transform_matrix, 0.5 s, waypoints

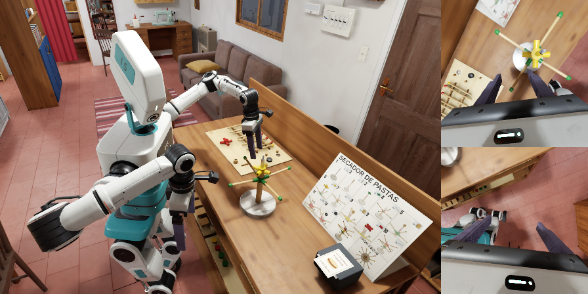R 295 -327 290, 0 0 -100, 0 -100 0, 128. L 511 149 258, 20 -5 -98, -34 -94 -2, 74. Base. Camera 449 -853 949, -8 82 -56, 99 11 1
right matrix: 1.000 0.001 -0.001 0.295 0.001 -1.000 0.002 -0.327 -0.001 -0.002 -1.000 0.290; gripper: 0.128
left matrix: 0.919 -0.342 0.196 0.511 -0.339 -0.939 -0.051 0.149 0.202 -0.020 -0.979 0.258; gripper: 0.074
base: 0.000 0.000 0.000

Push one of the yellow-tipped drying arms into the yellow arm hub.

right matrix: 1.000 0.001 0.000 0.295 0.001 -1.000 0.001 -0.327 0.000 -0.001 -1.000 0.290
left matrix: 0.966 -0.031 0.257 0.525 -0.039 -0.999 0.026 0.278 0.256 -0.035 -0.966 0.199; gripper: 0.055
